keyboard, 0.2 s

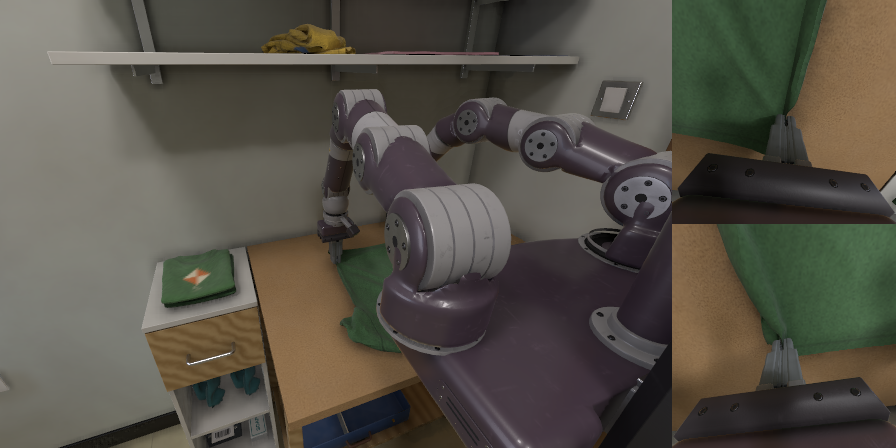R 210 508 879, 0 100 0, -93 0 -36, 3. L -2 511 772, 0 100 0, -93 0 -36, 3. Base. Camera 1322, 0 46 89, 100 0 0

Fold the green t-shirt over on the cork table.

R> f1 x3 L> f1 w1 x3
